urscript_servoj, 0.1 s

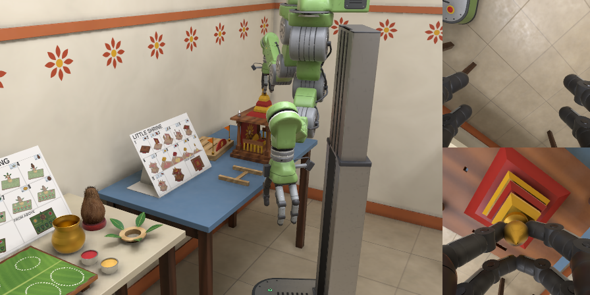R joints 82 24 30 63 107 163 108, 155 -707 348, 0 0 -100, 13 -99 0, 14, tips 18 -15 146, 18 16 146, -18 5 142, -18 -5 142. L joints 74 -24 73 64 61 -150 -87, 181 561 312, 0 0 -100, -27 96 1, 92, tips 19 54 147, 18 -54 147, -18 -54 146, -18 54 147. Torso joints 843. Base. Camera 287 1676 895, 4 -94 -34, -100 -5 0
servoj([1.4268, 0.4274, 0.5270, 1.1033, 1.8721, 2.8372, 1.8838]) # right
rq_move(226) # right
set_thumb([0.018, -0.015, 0.146]) # right
set_index([0.018, 0.016, 0.146]) # right
set_middle([-0.018, 0.005, 0.142]) # right
set_ring([-0.018, -0.005, 0.142]) # right
servoj([1.2976, -0.4201, 1.2825, 1.1209, 1.0714, -2.6127, -1.5172]) # left
rq_move(69) # left
set_thumb([0.019, 0.054, 0.147]) # left
set_index([0.018, -0.054, 0.147]) # left
set_middle([-0.018, -0.054, 0.146]) # left
set_ring([-0.018, 0.054, 0.147]) # left
set_torso([0.843])
set_base([0.000, 0.000, 0.0000])

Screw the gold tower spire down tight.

servoj([1.4217, 0.3873, 0.5569, 1.1233, 1.8215, 2.8897, 2.3307]) # right
rq_move(255) # right
set_thumb([0.018, 0.008, 0.136]) # right
set_index([0.018, -0.015, 0.130]) # right
set_middle([-0.018, -0.015, 0.131]) # right
set_ring([-0.018, 0.014, 0.131]) # right
servoj([1.2976, -0.4214, 1.2838, 1.1210, 1.0720, -2.6134, -1.5167]) # left
set_base([0.000, 0.000, -0.0001])
